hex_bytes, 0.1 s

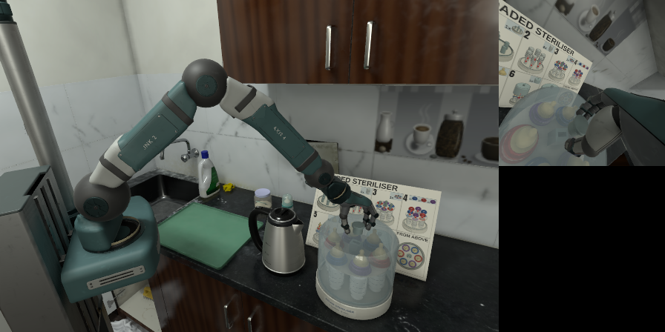R 282 505 706, 9 100 -2, 97 -8 24, 45, tips 15 17 124, 24 77 126, 6 77 126. Base. Camera 752, -3 38 92, 100 7 0

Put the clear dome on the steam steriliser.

7FA7FD79A800800800882800800800800800800800800800800800800
